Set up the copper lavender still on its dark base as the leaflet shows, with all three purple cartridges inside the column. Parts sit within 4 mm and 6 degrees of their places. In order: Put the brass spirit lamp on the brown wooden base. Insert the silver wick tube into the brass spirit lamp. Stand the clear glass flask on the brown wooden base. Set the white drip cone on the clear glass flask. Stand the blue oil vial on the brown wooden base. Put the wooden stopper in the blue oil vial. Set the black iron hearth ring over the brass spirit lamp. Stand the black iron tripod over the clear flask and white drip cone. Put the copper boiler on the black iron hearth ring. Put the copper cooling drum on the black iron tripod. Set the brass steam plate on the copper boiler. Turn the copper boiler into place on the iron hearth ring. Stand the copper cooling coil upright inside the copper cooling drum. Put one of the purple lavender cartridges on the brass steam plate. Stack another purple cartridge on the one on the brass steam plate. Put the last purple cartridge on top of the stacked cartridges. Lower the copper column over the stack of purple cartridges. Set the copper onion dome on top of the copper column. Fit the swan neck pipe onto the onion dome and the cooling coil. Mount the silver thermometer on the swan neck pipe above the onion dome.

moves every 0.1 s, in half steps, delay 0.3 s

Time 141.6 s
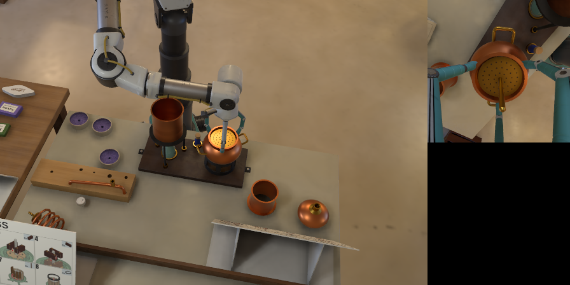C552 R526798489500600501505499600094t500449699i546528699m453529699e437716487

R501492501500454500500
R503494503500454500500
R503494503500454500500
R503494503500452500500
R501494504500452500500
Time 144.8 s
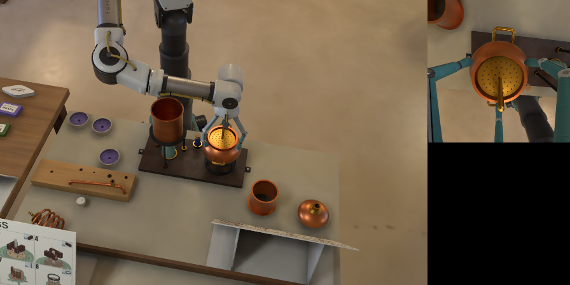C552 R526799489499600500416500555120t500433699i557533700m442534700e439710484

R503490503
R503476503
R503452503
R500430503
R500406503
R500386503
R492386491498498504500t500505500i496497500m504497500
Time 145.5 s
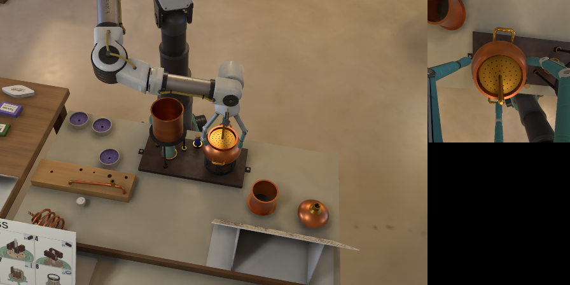C552 R526793489500600500416500555122t500432700i558534700m441534700e438707483

R475402468497496508500t500510500i491495500m509495500
R455442441494494514500t500511500i490494500m510494500
R437486419492490518500t500511500i490494500m510494500
R426522407492490521500t500511500i490494500m510494500
R418544401491490522500t500512500i490494500m510494500
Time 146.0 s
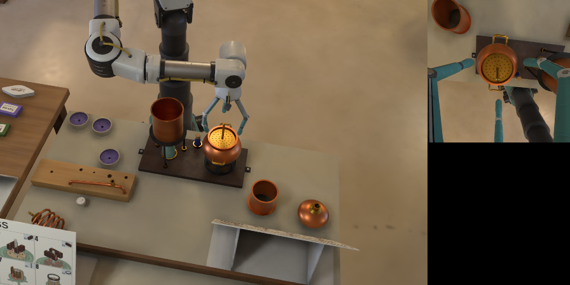C552 R523774485497600498415498553103t500442700i550529700m449529700e436697479

R412550401491488522500t500512500i490494500m510494500
R410552401488488522500t500512500i489494500m510494500
R407548404488488522500t500512500i489494500m511494500
R402544405488488522500t500503499i496498499m504498499
R399538408489488521500t500513497i484491496m516491496
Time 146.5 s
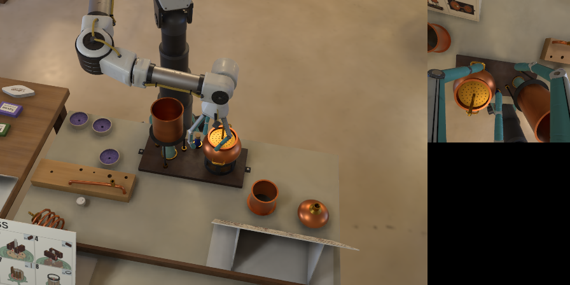C552 R507780467484598493413490548069t500460700i535520700m464521700e432695479

R395532409489488521500t500503500i497498500m504498500
R391524410489488521500t500509499i490494498m510494498
R387518415489490521500t500497501i505503502m496503502
R384514417488490522500t500497501
R381514423488488522500
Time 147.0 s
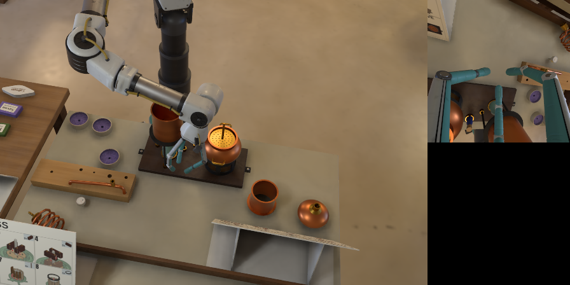C552 R487788447471594484411480542038t500473699i521512698m478513698e425694479

R380520428488488522500m498501500
R377528434489488521500m499500500
R376538438489488521500
R376546441489488521500
R379552447489488521500
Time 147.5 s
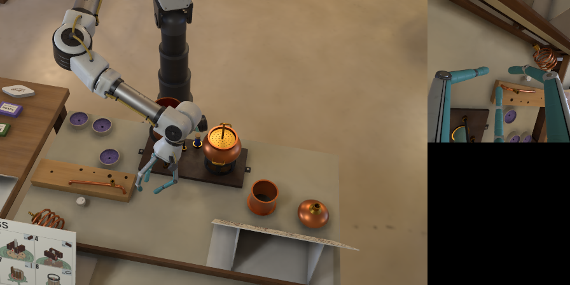C552 R460793429458587474412469536045t500471700i525514700m475515699e415692479

R378558450489488521500
R380562454489488521500
R381568458489488521500
R389566464489490521500
R400564470491490520500
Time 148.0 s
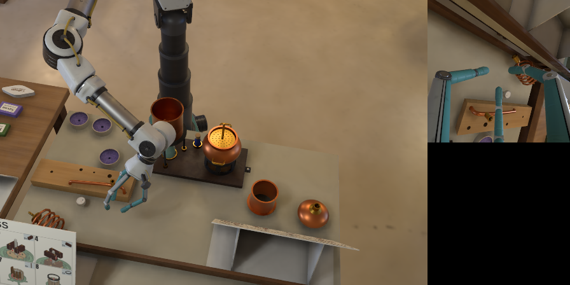C552 R435803417449579465415459532045t500471700i525514700m475515699e408696481

R419554475492492515500
R434546482493492513500
R454532489
R475518496497496506500
hold
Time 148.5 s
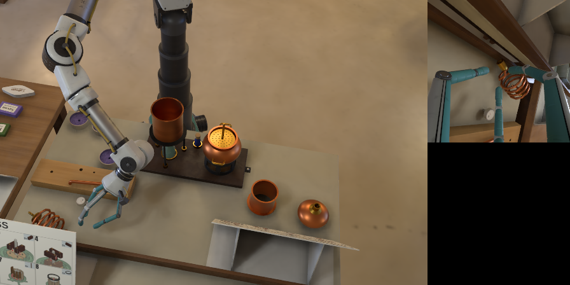C552 R415815410442570458418450529045t500471700i525514700m475515699e407703484

hold
hold
R489510491501500499500
R478526480503500497500
R464542468504500496500
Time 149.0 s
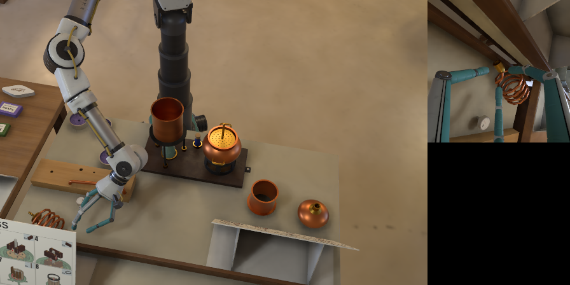C552 R412818409441568456419449528045t500471700i525514700m475515699e407704484

R457552466
R459548468503498497500
R464540476
R476524484
hold
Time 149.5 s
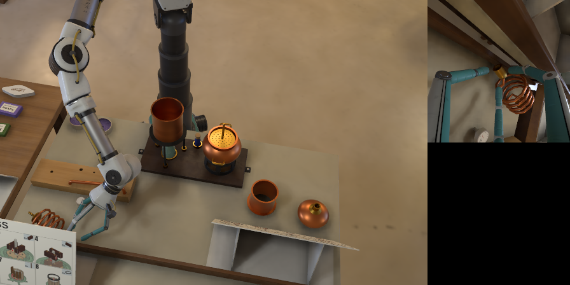C552 R405826403442570458418449527045t500471700i525514700m475515699e411710486

hold
hold
hold
hold
hold
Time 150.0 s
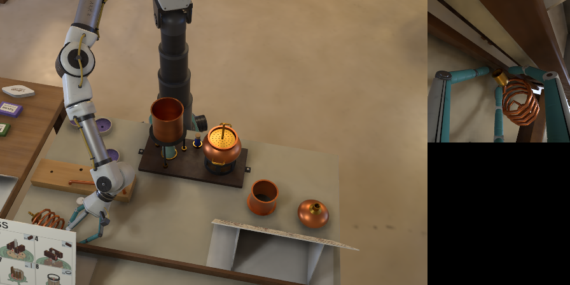C552 R402829401443570457418449526045t500471700i525514700m475515699e413713487

R501496504
R501494504
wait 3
Rt500503500i497499500m502499500
Rt500505500i496497500m504497500
Rt500505500i496497500m504497500
Rt500505500i496497500m504498500
Rt500501500i499500500m501500500
Rt500505498i494497498m506497498
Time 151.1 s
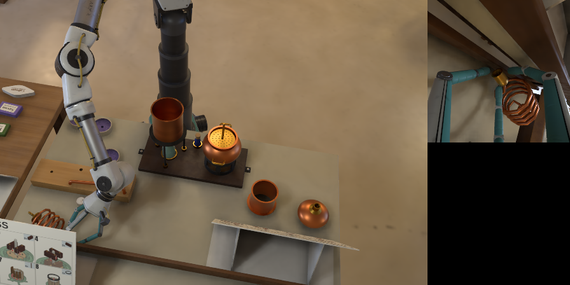C552 R402829401443570457418449526037t500475700i522512700m478513699e413713487

Rt500506498i492496498m508495498
R500492506497498497500t500505499i494497499m506497499
R501486510495496494500
R499478517492492488500
R498474524492486486500i495497498
R499474528491482484500m505497498
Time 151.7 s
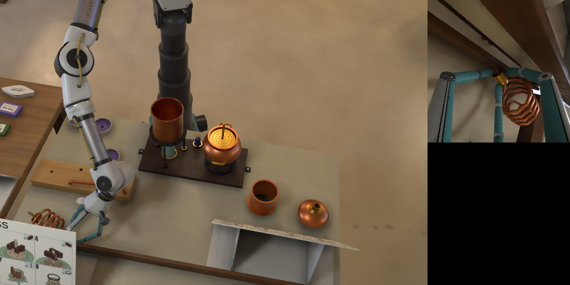C552 R402829401444571456417451526028t500480699i518510699m482511699e410712487

R502478534492478486500
R509482533495476489500
R515484533497476491500
R519490529497476494500
R523492528499476496500e471482508
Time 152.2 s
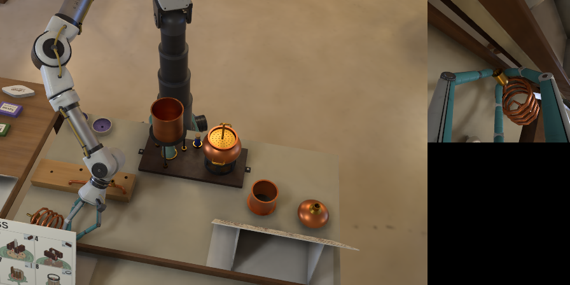C552 R403825405457573446410460518028t500480699i518510699m482511699e395704489

R525494523499478499500i494497498m506497498
R528494521500480500500
R531496515500484500500
R531498512500488500500
R530496505500492500500
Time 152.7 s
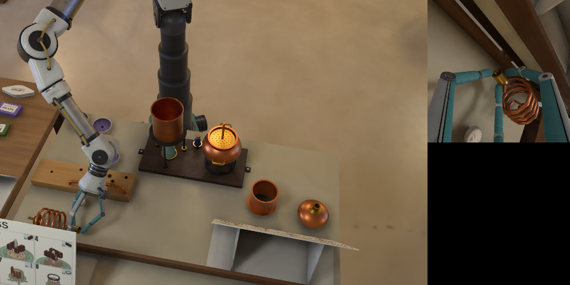C552 R408824410468573440407463504028t500480699i517510699m482511699e388700490

R527496502
R520496501
hold
hold
hold
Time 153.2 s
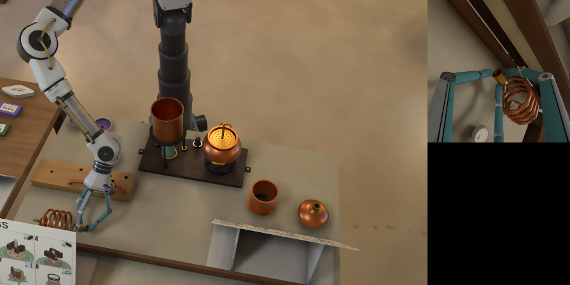C552 R414824410472573438407463499028t500480699i517510699m482511699e389700490

R497490503500502497500
R494482503502506496500
R487472504502512493500
R483464505502518490500
R474454505505524487500
R466446505506528483500
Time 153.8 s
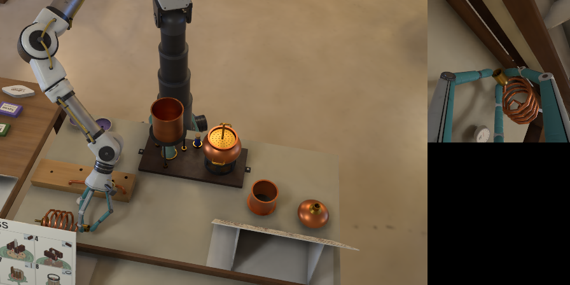C552 R414823410472574439407464500028t500480699i517510699m482511699e388699490

R459444506511532479500
R452444507513532479500i495495498
R450444506515530478500
R449444507516526479500t500501500i495498499m502501500
R450444506516524479500
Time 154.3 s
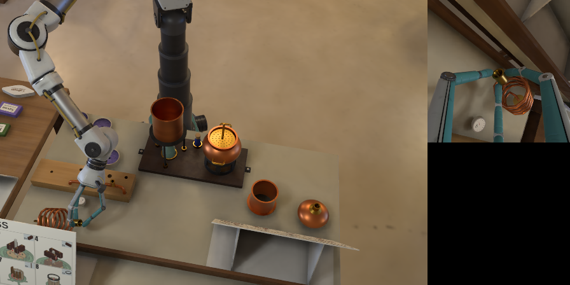C552 R407815412469579447405474515026t500481699i518510699m482509698e380693493

R449444507518522481500
R446446507518520481500m502501500
R443448507518518481500i497499499m502500500
R442454508520516481500t500503499i497498499m503498500
R439456508520514481500
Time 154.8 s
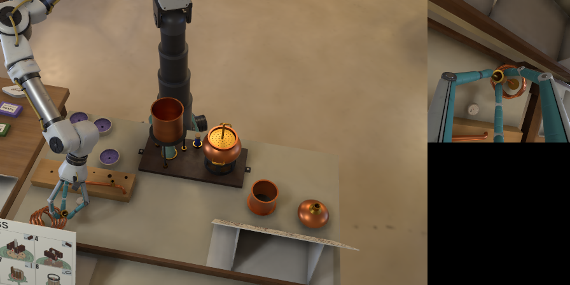C552 R397805413473588462406484530025t500481699i516509699m484510698e370687498

R436460508520512481500t500503499
R432464509520510481500i497497499
R432470509522510479500t500503500
R430474511523508481500
R432478509523506481500m502498500
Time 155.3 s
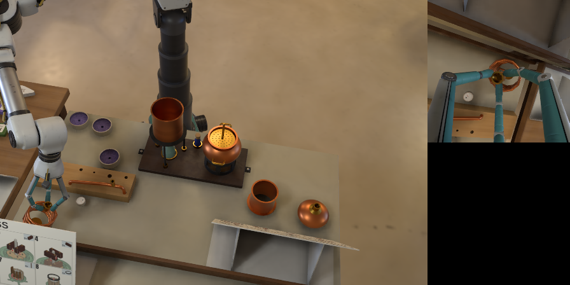C552 R385797416482596477408492538022t500482698i515509698m485509699e363684504

R432482509522504482500t500503499i496498499
R445486508517504484500m502498499
R459490509513502488500
R470492506510500490500t500501500i499498500m501499499
R477492505507500493500m501500500
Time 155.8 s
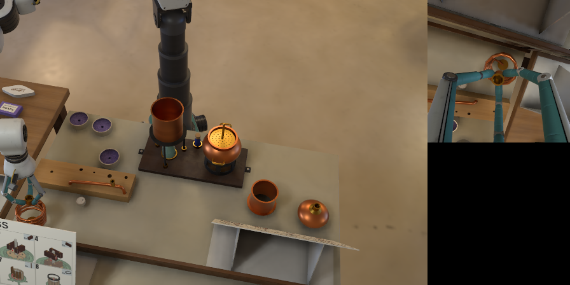C552 R372794418494600493409497542021t500483699i514508698m485509699e362685505

R486494505i498497500
hold
R497496506501500499500t500501500i499499500m501500500
Rm499500500
Rt500501500
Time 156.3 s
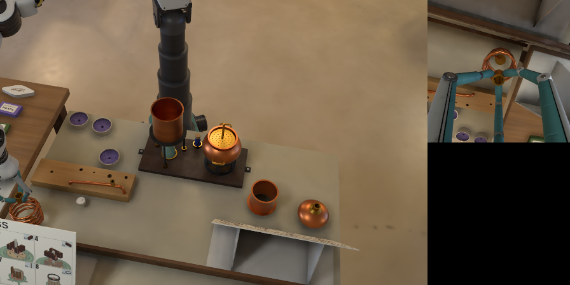C552 R367793419500600499409500542021t500483699i515508699m485509699e363687504

Rt500499500i500500499
R503496503t500501499i498499499m502499499
Rt500506498i493496497m508496497
Rt500510497i488493496m513493496
Rt500511497i486492495m514492495
R501494504t500513496i483491494m516491494
R501482504t500515495i480489492m519489492
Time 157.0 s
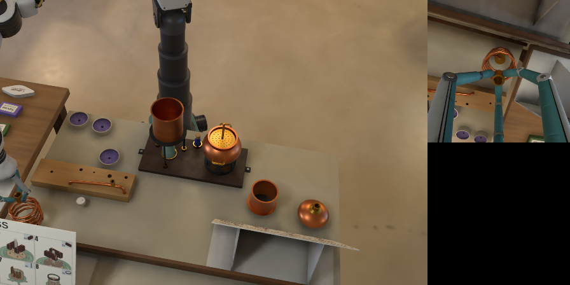C552 R367793419500600500409501542020t500484698i514508698m485508698e364687504

R503468506500494500500t500515495i480488492
R508448509500482500500t500516494i480487491m520488491
R515434513500468500500i479487491
R526426519499458501500i479486490m521488491
R533424526501452501500t500518493i477485489m523487490
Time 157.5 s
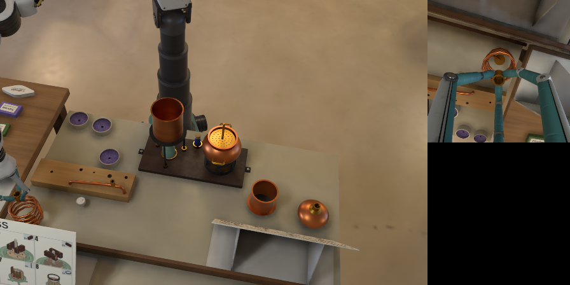C552 R367790419500600500408500539018t500485698i513508698m486508698e362685505

R541426532501448501500t500520493i474483488m526485489
R546428537501448501500t500521492i472482486m527484487e478468521
R551434540500448500500
R553436541500448500500
R555440544500448500500
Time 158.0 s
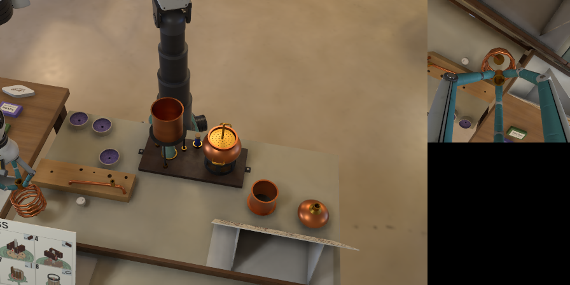C552 R372777423500600500401500512017t500485698i513508698m487508698e358680508

R558442544501448499500
R558442544501448499500
R558444544503448500500
R559446546501446501500
R559448546501446501500
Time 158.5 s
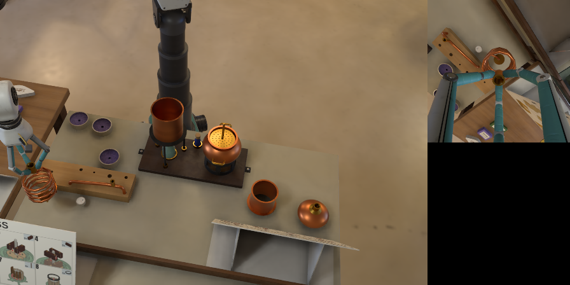C552 R382766430500600499403499476017t500485698i513508698m487508698e353675514

R562448546500448500500
R562450546500448500500
R561450547500448500500
R561452547503448500500
R561452547503448500500
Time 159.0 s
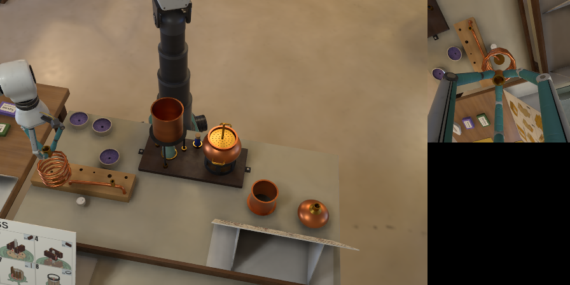C552 R394756439499600499418499443017t500485698i513508698m487508698e351673517

R564454547503448500500i472481486m527485488
R564454547500448500500
R564454547500448500500
R564454547500446500500
R564454547501446501500e509488492
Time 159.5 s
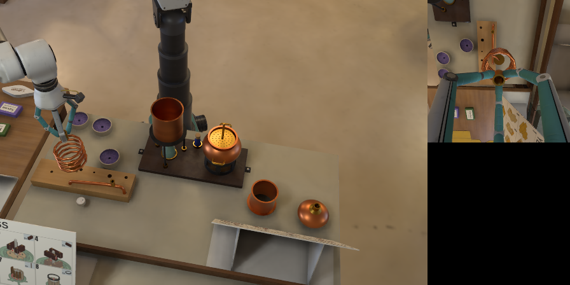C552 R407747448499600500446499416017t500485698i513508698m487508698e351671517

R565456549501448501500e509486489
R564456550503448500500e510484488
R564456550501448499500
R562456549501448499500
R565458549500448500500
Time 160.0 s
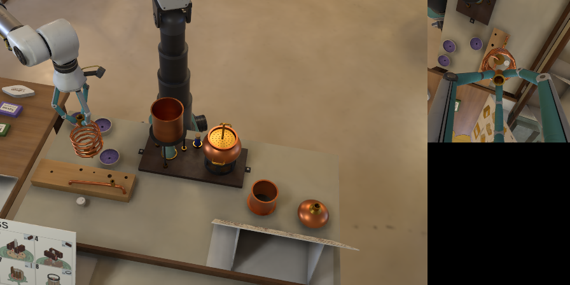C552 R419738457499600499479499402017t500485698i513507698m488508698e352669515

R565458549501448501500
R565460549501448501500
R565458549501446501500
R565458549500446500500i471481485m525484488
R565460549500448500500
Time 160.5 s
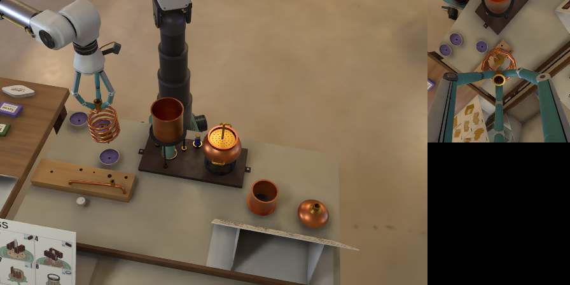C552 R432731466499600499515500401017t500485698i513507698m488508698e356666510

R566462550501448499500
R566462550503448500500
R566462550503448500500
R566462550501448501500e536478469
R566464550500448500500
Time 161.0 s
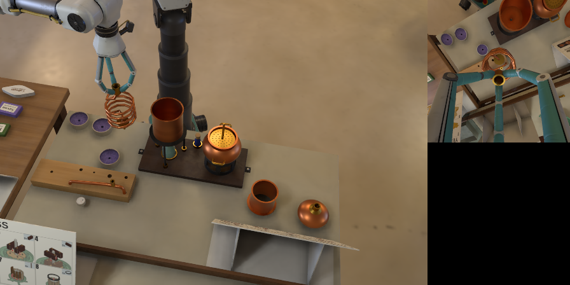C552 R443724474499600499546500411017t500485698i513507698m487508698e361664505

R568466552500448500500
R568468552501448499500
R569470553501446499500
R569472553501446499500
R569478553500448500500
